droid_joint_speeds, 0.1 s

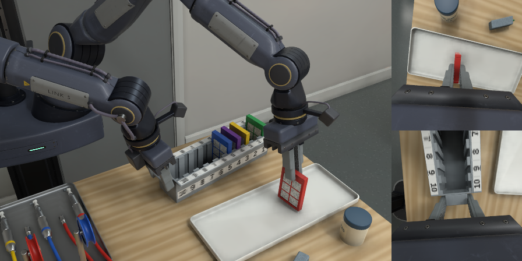R joints -43 81 19 46 -21 64 -50, 420 320 881, -9 24 -97, 94 33 0, 43. L joints 28 39 -17 64 0 52 -21, 526 576 915, 23 8 -97, 33 -94 0, 11. Torso joints 502. Camera 1086 173 1486, -77 26 -58, 32 95 0

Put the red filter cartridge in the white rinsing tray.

[0.00, 0.00, 0.00, 0.00, 0.00, 0.00, 0.00, 0.69, 0.02, 0.03, 0.01, -0.02, 0.01, -0.01, -0.01, 0.81, 0.000]
